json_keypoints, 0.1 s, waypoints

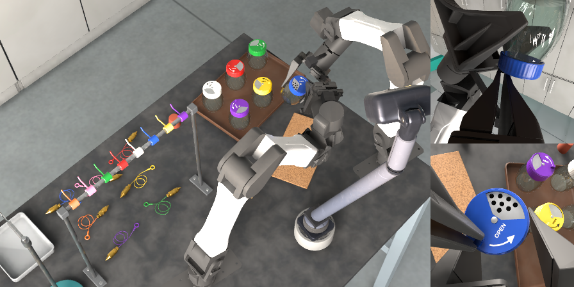R 316 -162 932, 5 71 -70, 88 30 37, 64. L 282 -182 977, 91 -41 5, 39 89 21, 6. Camera -522 564 2368, 48 -27 -84, -54 -84 -4
{"right": {"points": [309.5, -246.8, 1016.2, 278.7, -174.4, 916.4, 352.3, -149.2, 947.0]}, "left": {"points": [172.7, -132.5, 971.1, 287.0, -170.4, 979.4, 276.8, -193.4, 973.9]}}

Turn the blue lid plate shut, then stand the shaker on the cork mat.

{"right": {"points": [312.3, -246.2, 1017.3, 284.0, -174.7, 917.9, 348.5, -149.9, 945.2]}, "left": {"points": [188.7, -100.5, 979.8, 286.7, -170.4, 979.2, 274.3, -184.9, 973.4]}}
